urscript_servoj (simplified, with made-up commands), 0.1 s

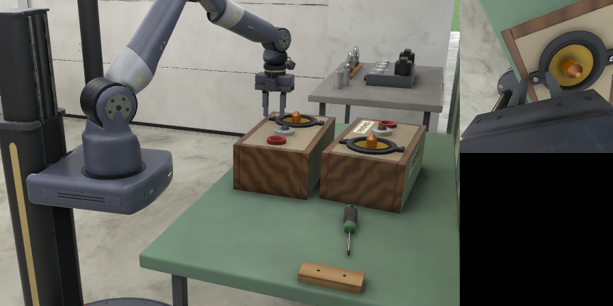R joints -50 44 70 0 66 146, 400 405 151, 0 0 -100, 99 -12 0, 40. Torso joints 465. Base. Camera 673 -1136 575, -24 91 -33, 97 26 0
servoj([-0.8701, 0.7751, 1.2212, 0.0035, 1.1454, 2.5554])
rq_move(163)
set_torso([0.465])
set_base([0.000, 0.000, 0.0000])

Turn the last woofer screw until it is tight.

servoj([-0.8716, 0.7671, 1.2145, 0.0036, 1.1600, 2.5566])
